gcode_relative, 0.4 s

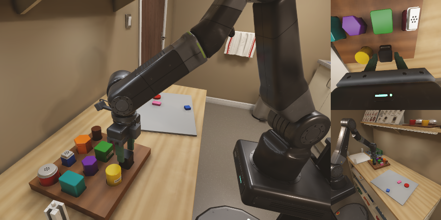R 562 129 82, 0 0 -100, -16 -99 0, 49. Camera 384 537 497, 13 -86 -50, -98 -20 8

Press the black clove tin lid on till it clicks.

G91 G1 X0.0 Y0.2 Z11.1
